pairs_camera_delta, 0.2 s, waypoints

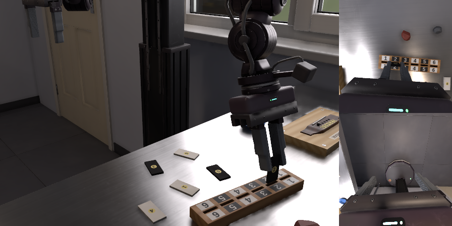R -314 -199 865, 1 92 38, -74 -25 62, 110. L 177 82 584, 19 98 10, -85 21 -48, 24. Camera 365, -1 -92 -38

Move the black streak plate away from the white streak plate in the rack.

R: position x=+0 y=+0 z=+0 rotation rx=-0.1 ry=+0.0 rz=+0.0 | L: position x=+0 y=+4 z=+2 rotation rx=-0.1 ry=+0.0 rz=+0.0 grip=-11
